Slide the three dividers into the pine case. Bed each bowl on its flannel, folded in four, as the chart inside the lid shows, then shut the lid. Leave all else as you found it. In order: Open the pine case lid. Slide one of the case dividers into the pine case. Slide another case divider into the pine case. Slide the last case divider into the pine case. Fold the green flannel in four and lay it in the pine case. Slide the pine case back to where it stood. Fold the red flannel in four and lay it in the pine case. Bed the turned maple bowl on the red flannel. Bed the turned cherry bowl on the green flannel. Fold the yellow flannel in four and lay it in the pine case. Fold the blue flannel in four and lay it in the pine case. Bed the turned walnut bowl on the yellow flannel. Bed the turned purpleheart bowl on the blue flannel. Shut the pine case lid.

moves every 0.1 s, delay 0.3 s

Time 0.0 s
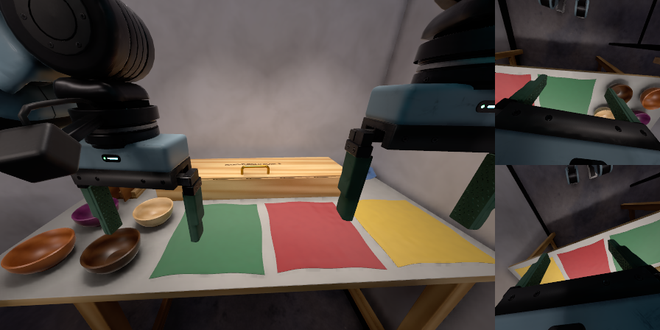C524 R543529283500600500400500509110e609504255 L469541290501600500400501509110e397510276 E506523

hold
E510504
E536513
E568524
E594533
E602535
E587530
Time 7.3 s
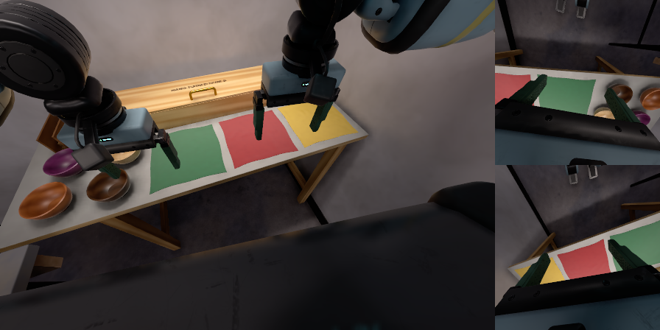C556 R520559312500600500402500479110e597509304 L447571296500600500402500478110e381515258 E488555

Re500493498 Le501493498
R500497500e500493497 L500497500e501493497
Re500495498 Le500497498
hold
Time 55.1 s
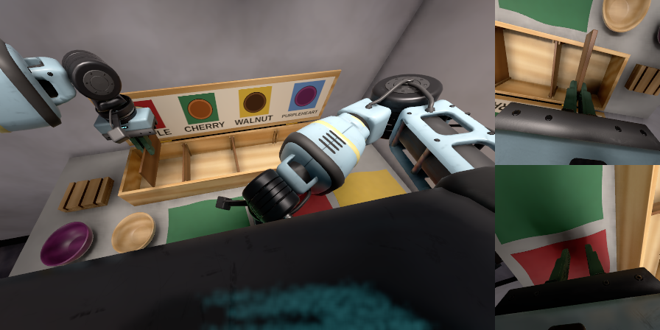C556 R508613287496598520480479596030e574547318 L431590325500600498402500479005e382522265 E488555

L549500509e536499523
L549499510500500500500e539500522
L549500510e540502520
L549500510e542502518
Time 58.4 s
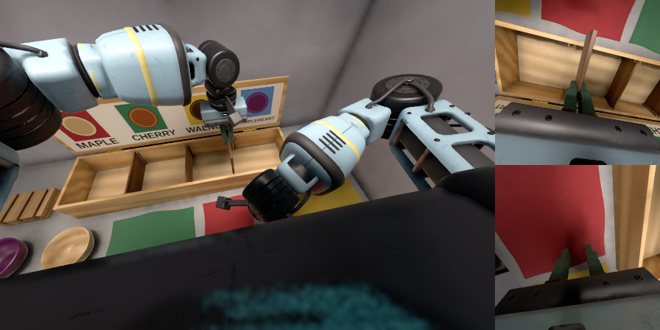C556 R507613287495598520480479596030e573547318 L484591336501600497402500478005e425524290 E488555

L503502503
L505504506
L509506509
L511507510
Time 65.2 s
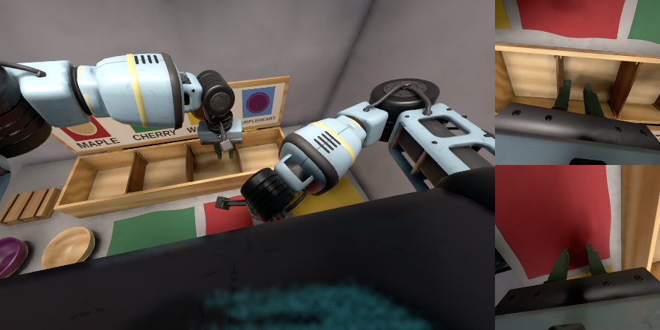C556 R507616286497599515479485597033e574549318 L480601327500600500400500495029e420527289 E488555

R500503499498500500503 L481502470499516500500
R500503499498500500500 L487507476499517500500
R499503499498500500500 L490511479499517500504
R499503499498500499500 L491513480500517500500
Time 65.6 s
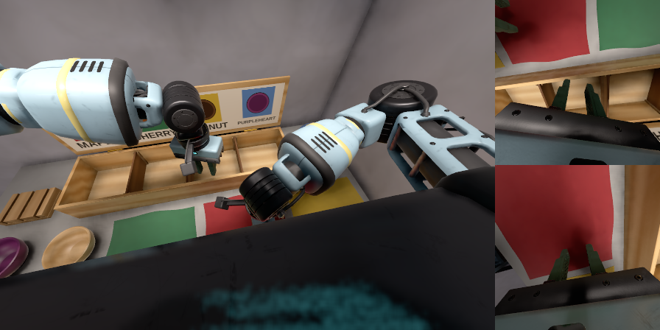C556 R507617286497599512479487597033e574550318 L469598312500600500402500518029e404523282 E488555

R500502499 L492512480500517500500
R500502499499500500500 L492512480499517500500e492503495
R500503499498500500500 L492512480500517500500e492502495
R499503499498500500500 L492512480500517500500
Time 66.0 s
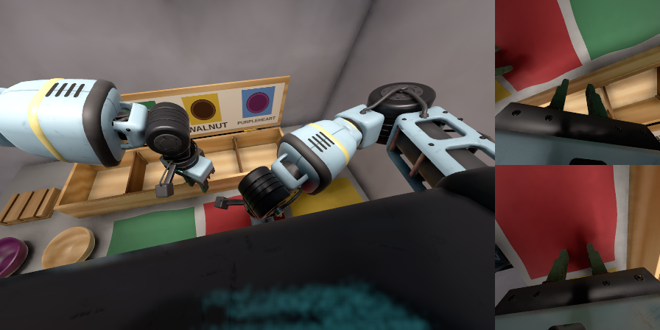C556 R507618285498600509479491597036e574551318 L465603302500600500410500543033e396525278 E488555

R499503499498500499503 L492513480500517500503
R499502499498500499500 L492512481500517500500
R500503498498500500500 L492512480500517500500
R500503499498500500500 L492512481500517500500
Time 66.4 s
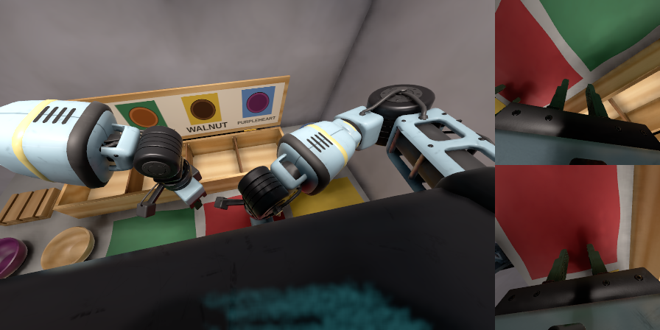C556 R506619285498600507479493598036e574552317 L462608293500600500424500565036e392527276 E488555

R500503499 L492512480500517500500
R499502499498500500500 L492512481500517500500
R499502499 L492512480499517500503e496503496
R500503499498500499500 L492512480499517500500
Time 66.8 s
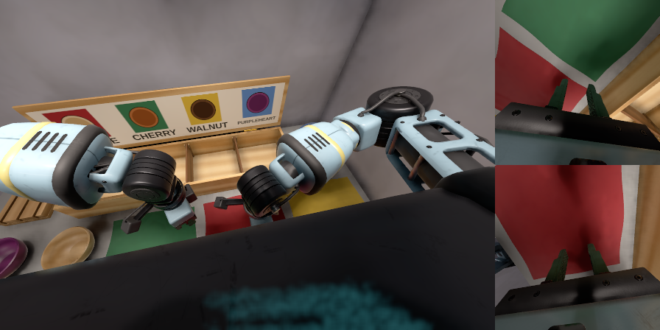C556 R506620284499600504479496598039e574552317 L458614284500600500444500583036e389530273 E488555

R500503499 L492512481500517500500
R499502499499500500500 L493510484500513500500
R499501499499500500500 L495506489500509500500
L498503495500505500500
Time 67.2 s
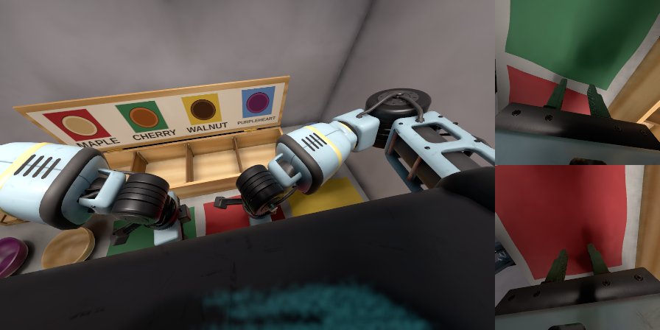C556 R506621284500600501479499598039e574553317 L455619276500600500468500595039e386532271 E488555

hold
hold
L500500500 B500501500
B498503500
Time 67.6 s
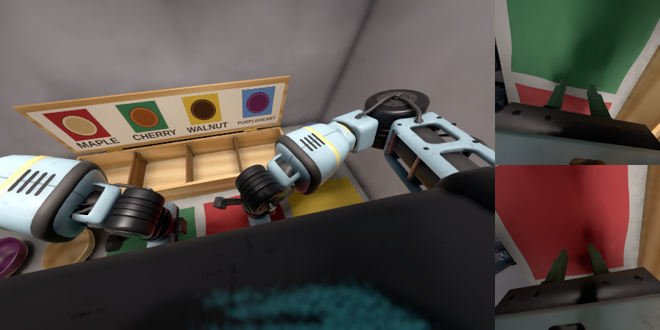C556 R506622283500600500479500598039e574554317 L453622272500600500479500598039e384534270 E488555

B496507500
B493513500
B489518501
B486522501
B484526501
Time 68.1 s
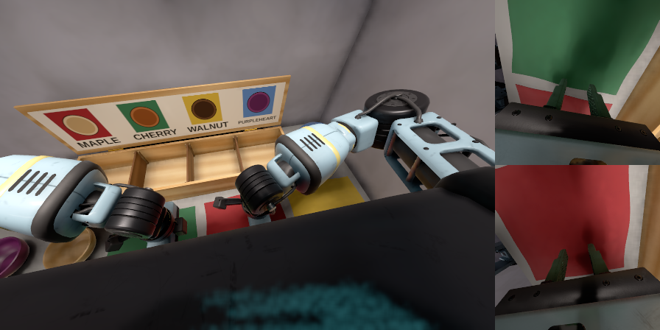C556 R506622283500600500479500598039e574554317 L453622272500600500479500598039e384534269 E488555

B482530501
B481533501
B480534501
B479535501
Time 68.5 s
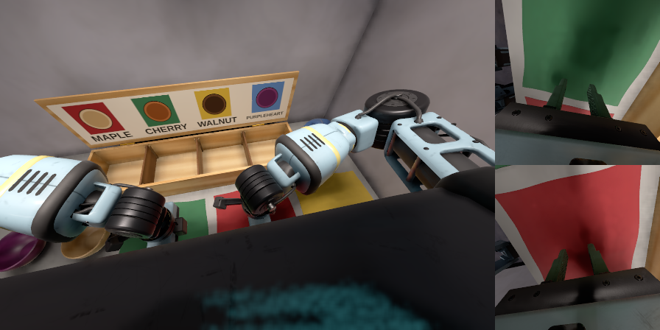C556 R506622283500600500479500598039e574554317 L453622272500600500479500598039e384534270 E488555

B478536501
B479535501
B479534501
B480533501
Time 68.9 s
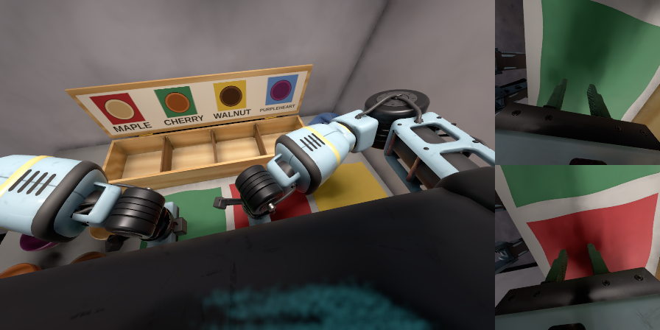C556 R506622283500600500479500598039e574554317 L453622272500600500479500598039e384534270 E489555

B482530501
B485526501
B487523500
R501501501 B489518500
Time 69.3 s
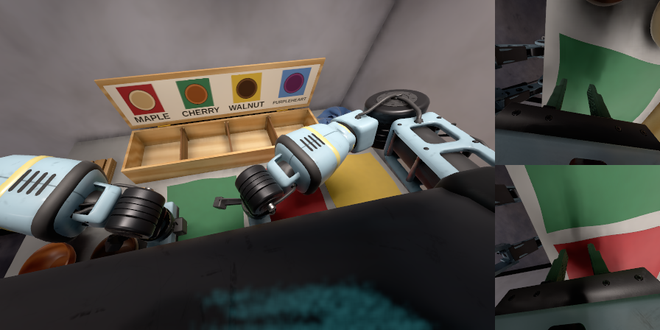C556 R506622283500600500479500598039e574554317 L453622272500600500479500598039e384534270 E488555

B492513500
B495508501
hold
hold
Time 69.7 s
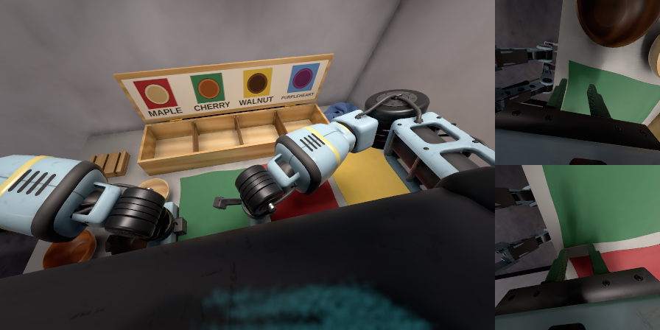C556 R506622284500600500479500598039e575554317 L453622272500600500479500598039e385534270 E489555

R501500501
hold
hold
hold
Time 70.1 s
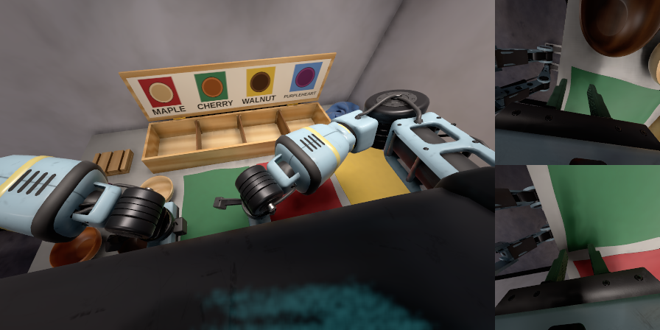C556 R506622283500600500479500598039e574554317 L453622272500600500479500598039e384534270 E489555

hold
hold
R500509499 L499509503
R500517499 L498518506
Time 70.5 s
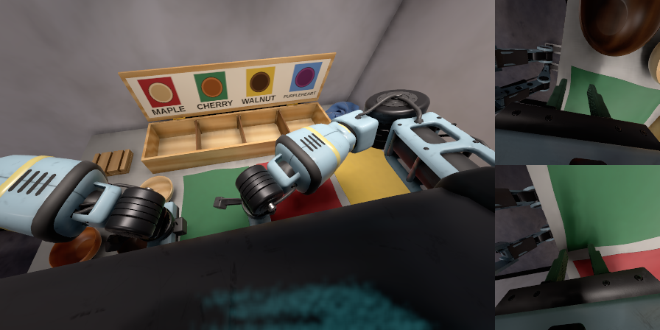C556 R506622284500600500479500598039e574554317 L453622272500600500479500598039e384534270 E489555

R500520499 L498521505
R500519500 L499519503
R501516500 L500516500
R501512500 L501512499
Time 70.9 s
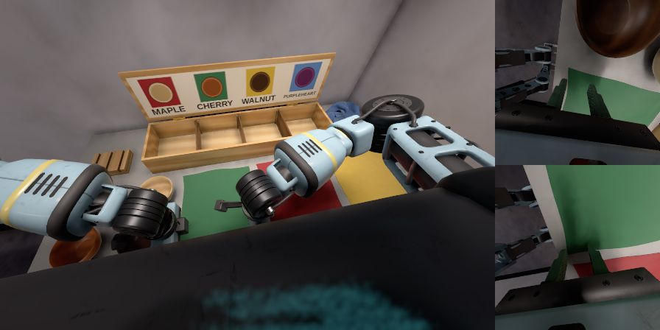C556 R506627283500600500479500598039e574556317 L453627273500600500479500598039e384536270 E488555

R500509500 L501508500
R500506500 L500506501
R500503500
hold
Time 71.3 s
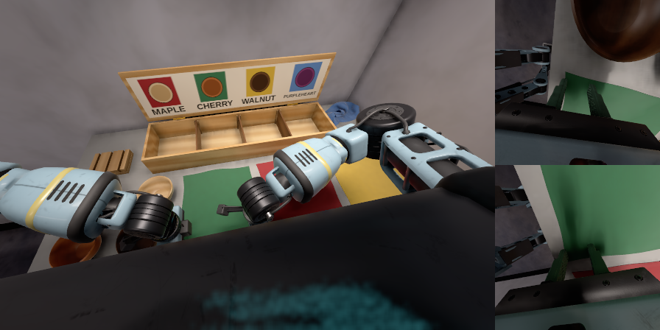C556 R506633283500600500479500598039e574561316 L453633274500600500479500598039e385541271 E488555

hold
R500503500500501500490 L500502500500501500490
R500503500500501500490 L500501500500501500490
R500503500500500500490 L499501499500500500490
R500503500500500500490 L499502500500500500490
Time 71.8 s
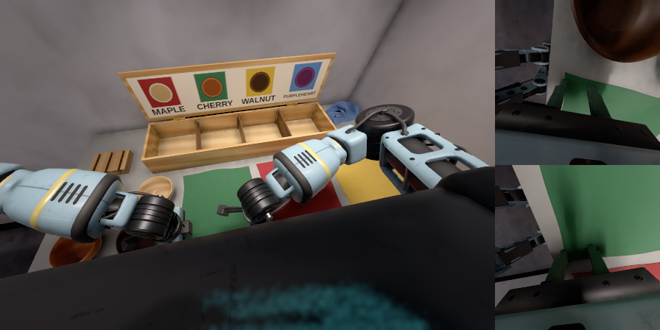C556 R506634283500600500479500598039e574561316 L452634274500600500479500598039e385542271 E488555

R500503500500500500490 L499501500499500500490
R500503500500500500490 L500501500499500500490
R501503501500500500491 L500502500500500500493
R501503501500500500495 L500501500500500500495
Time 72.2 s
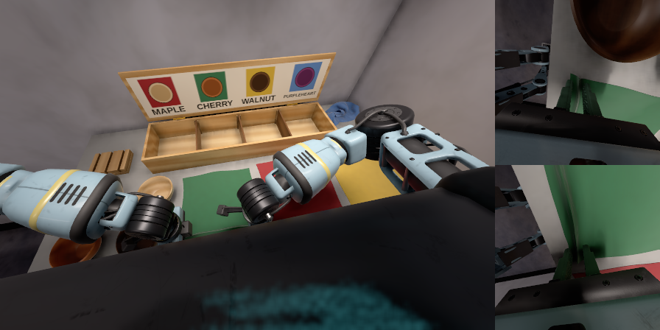C556 R506634283500600500480500598020e574561316 L452634274500600501480499598020e385542271 E488555

hold
hold
hold
hold
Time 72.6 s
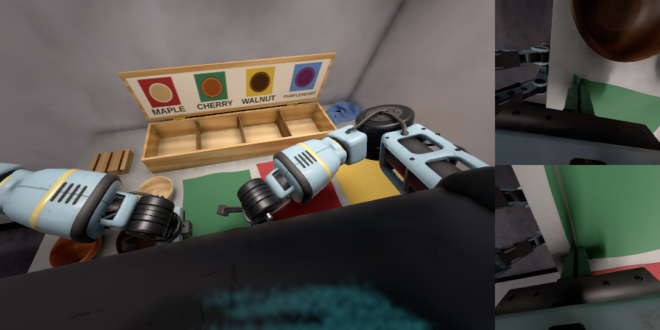C556 R506634283500600500479500598003e574561315 L453634274500600500480500598003e385542271 E488555

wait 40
R500494502 L499494502
R500486504 L499486504
R499481506 L499481506e498483498
R499481507 L498481506e498482498
R499481508 L498481508
R499481510 L498481510
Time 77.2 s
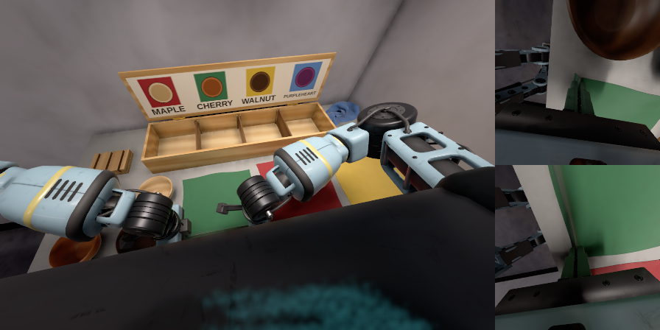C556 R506631284500600500480500598003e575559316 L452631275500600500480500598003e385540270 E488555

R498479513e502482503 L498479513
R497479516 L498480515
R497480518499500500500 L497481518499500500500
R497482521498500499500 L496482521498500500500
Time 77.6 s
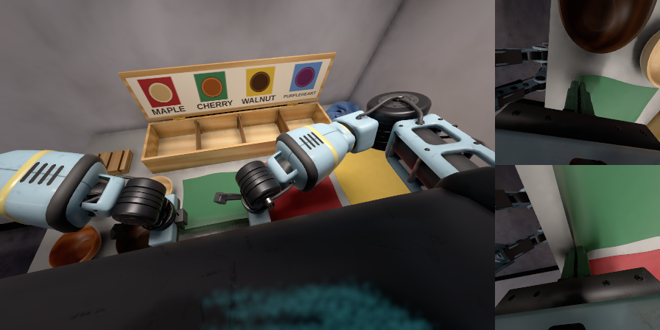C556 R505622288500600500480500598003e576554317 L452622278500600500480500598003e384533269 E488555

R496485523497500499500 L496485523498500500500
R496488525497500499500 L496488525497500499500
R496493526496500499500 L496493526496500499500e504495503
R496498527496500499500 L496498527496500500500
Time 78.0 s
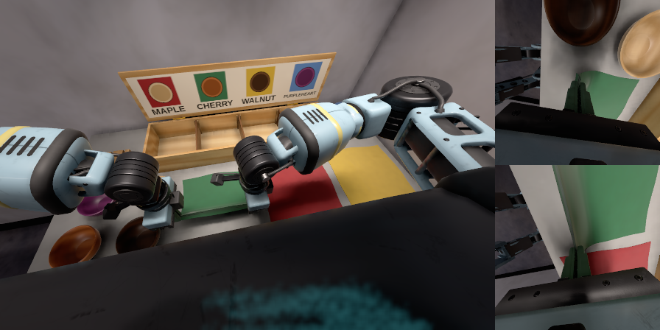C556 R504613295500600499479501598003e577547318 L450613286500600499480501598003e383527268 E488555

R496504526497500499500 L496503526497500500500
R496509525497500499500 L496508525497500499500
R496512523497500500500 L496513524497500499500
R497515521497500500500 L497516522496500500500
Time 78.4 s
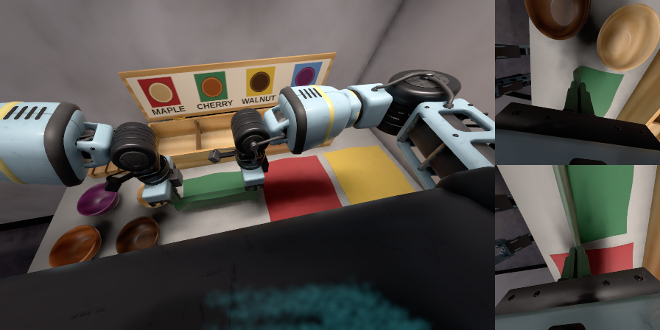C556 R502609307502600493480507598003e577545318 L448610297501600493480507598003e385525269 E488555

R497518519497500499500 L498518518497500500500
R498519516497500499500 L498519516498500499500
R498519513497500500500 L497519513498499499500e509511507
R498519511498500500500 L498519511498500500500
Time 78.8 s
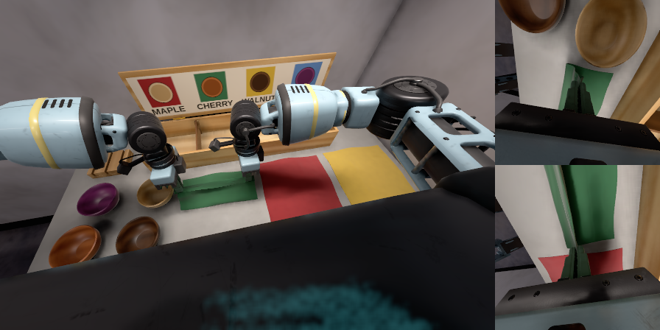C556 R500614317502599488480512597003e575548318 L447615308502599488480513597003e388530273 E488555

R499519509498500500500 L499519509498500500500
R499519507498500499500 L500519507498500499500
R499517506 L499516507498500499500
R499515504499500500500 L499515505
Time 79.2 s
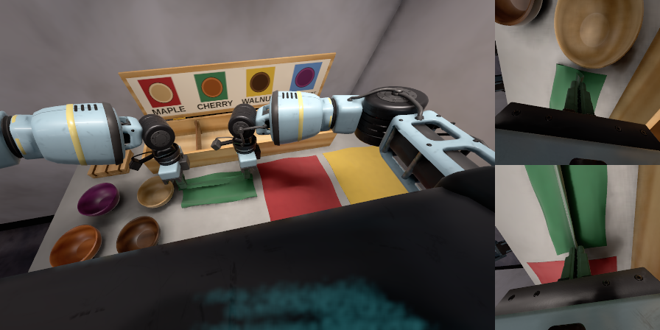C556 R499623324503599484480517597003e571553318 L445623314503599484480516597003e392536277 E489555

R499509502 L500509502
R500503501
hold
hold
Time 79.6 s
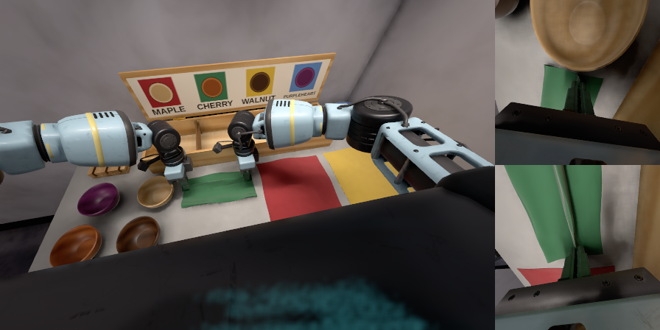C556 R498631326504598481480519596003e568557317 L445631317504598481480520596003e395542279 E489555

R500500502499500500511 L499500502499500500511
R500499504499500500521 L499498504499500500521
R499495505 L499495505
R499490505501500500505 L499491506501500500511
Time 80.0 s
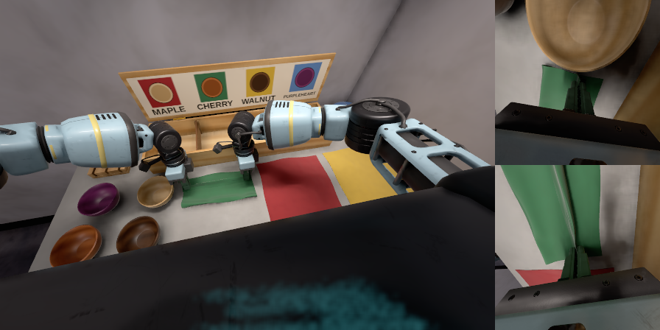C556 R498631327504598481480519596003e568558317 L445632317504598481480519596003e395542279 E488555

R498484507503500500500 L499484507503500501500
R498479508505500501500 L498479508505499501500e497483499
R499480506506500501500 L499482506505496501500
R501483502506500501506 L500489502504493501505
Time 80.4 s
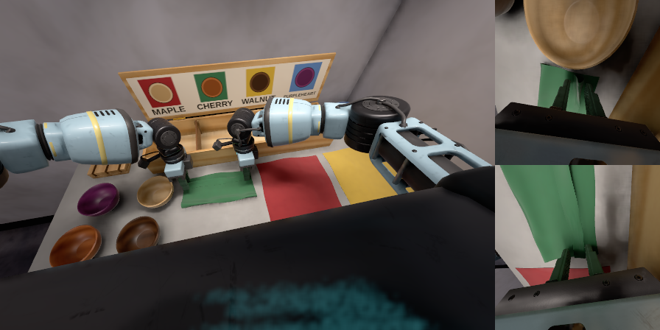C556 R498629329504598481480520596028e568557317 L444630319504598481480520596028e396542279 E488555

R506485499507500502500 L500489501504489502500
R514486498507500502500e521486500 L500486500505486502500
R521490495504500501500 L500487499505484502500
R526494493502500500500 L500491498504483502500
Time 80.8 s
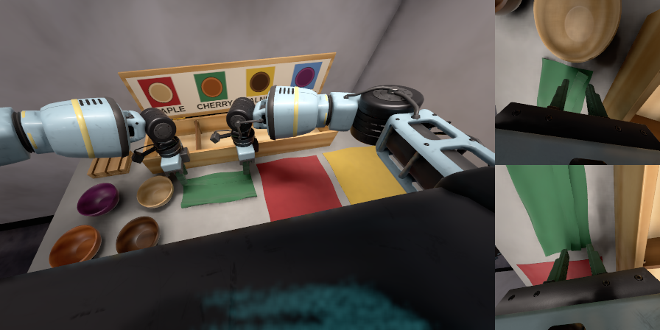C556 R498621331503599489479511597034e570551318 L444622321503599488474513596033e394536278 E488555

R529498493 L501496498502483501500
R531499493501500500503 L502499497500483500503e500495499
R532500492 L501501496500483501500
R532500492 L501501496500483501500
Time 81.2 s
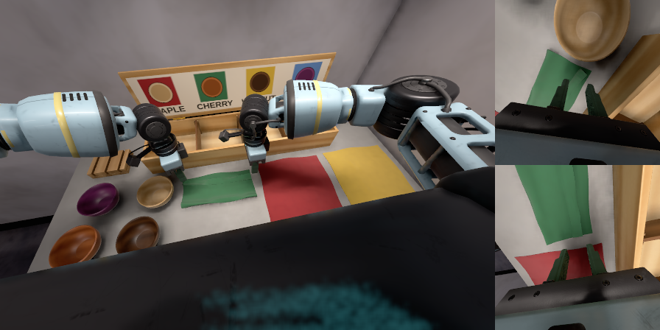C556 R506616329501600496479504598034e581547317 L444617321502600496452505588033e392531276 E488555

R532501492501500500500 L502502495500483501500
R531500493 L501501496501483501500
R531500492 L501500496501483500500
R532500492501500500503 L501500496500483500500
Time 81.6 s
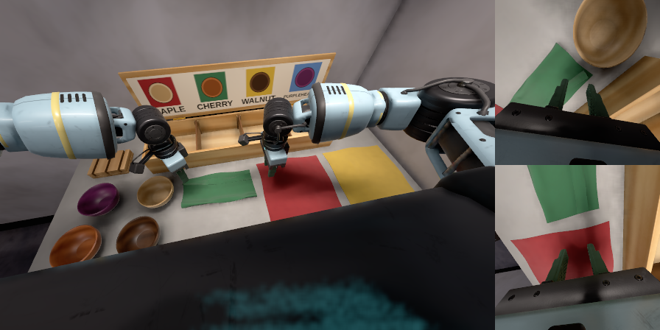C556 R520616326500600497479503598037e594546313 L445617320502600497431504572036e391530276 E488555

R532500491 L501501496500483501500e500497500
R532501490 L501501496500483501500e502496501
R531501489 L502501496500483501500
R530501488 L501501496500483501503
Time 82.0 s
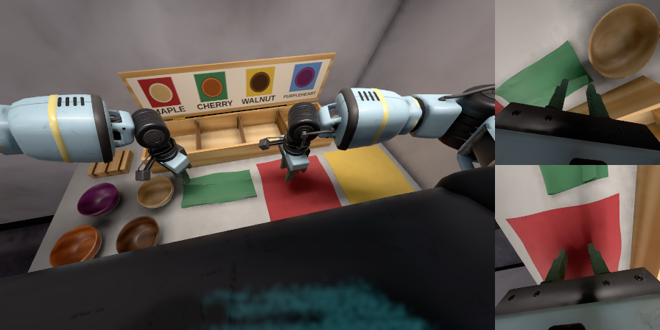C556 R534616323500600500479500598040e608545307 L445617318502600498414503552036e391530275 E488555

R530503487 L501502495500483500500
R530503487 L501501496500483500500
R530502486 L501501496500483501500
R530502486 L501501496500483501500e502496501
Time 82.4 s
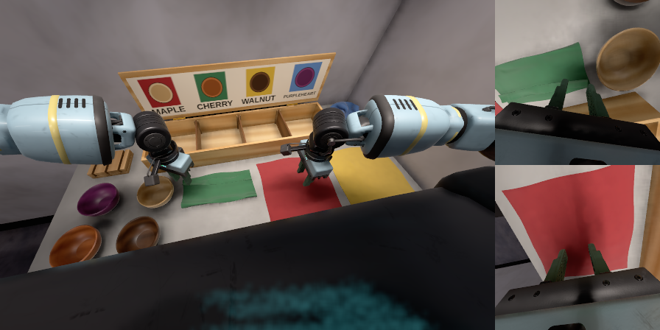C556 R548616318500600500479500598040e621545297 L446618316501600499404502528036e391528275 E488555

R530503487 L501501496501483501500
R529503487 L501500496501483501500
R523502489 L501500496500486500500
R517501493 L501501498500490500500
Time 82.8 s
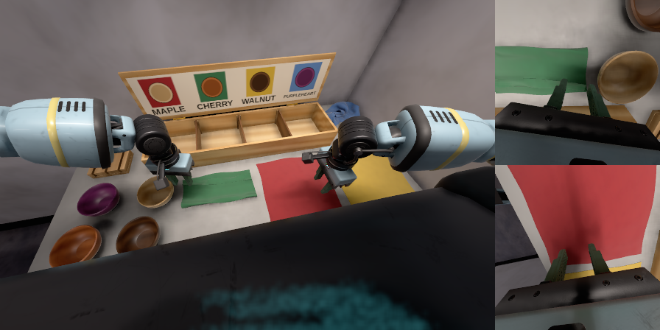C556 R561617312500600500479500598040e632544285 L446618314501600499400501502039e391528275 E488555

R508500497 L500501499
R502500499
hold
hold
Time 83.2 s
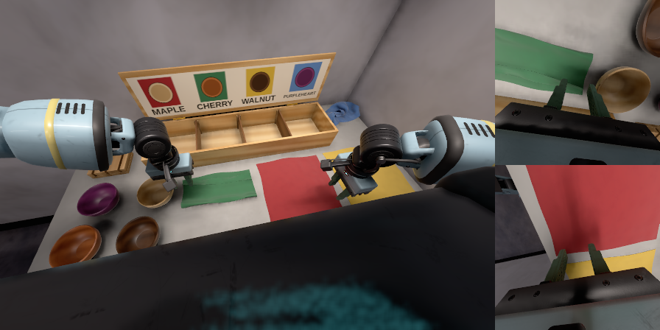C556 R572618308500600500479500598040e639543274 L447618313500600500402500480039e391527275 E488555

L507503500501500500513
L515506500503500501535
L523509500505500501500
L528512501507500501537e522503515
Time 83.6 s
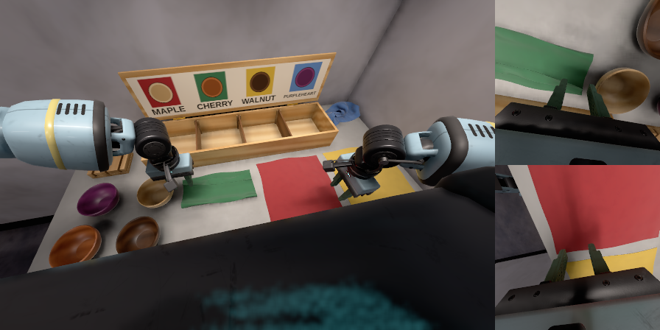C556 R572618307500600500479500598040e639543274 L447618313500600500402500480039e391527275 E488555

L530513501507500501500e526504516
L530513501507500501523
L529515502506500501500
L525518503504500501500
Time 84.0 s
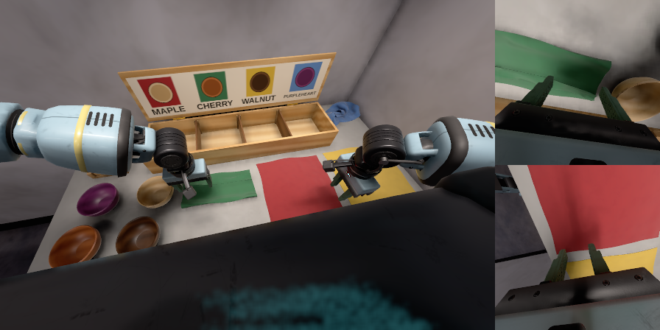C556 R572618307500600500479500598040e639543274 L458623313498600509402500480095e397529279 E488555

L518516504
L510513504501500500500
L504508508
L499503513
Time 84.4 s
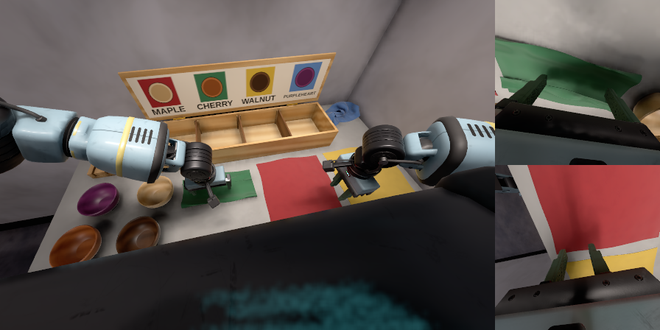C556 R572618308500600500479500598040e639543274 L469630314497599516402500480110e409534286 E488555

L497500516e502499501
L496500518e503498501
L496500520
L496499520
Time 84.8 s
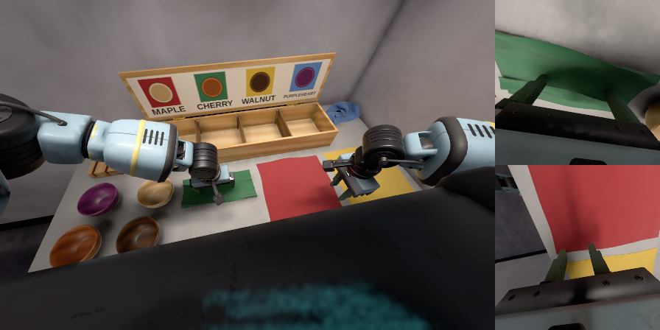C556 R572618308500600500479500598040e639543274 L470633319496599516402500479110e412537287 E488555

L497500519
L497500520
L496501518
L496499516
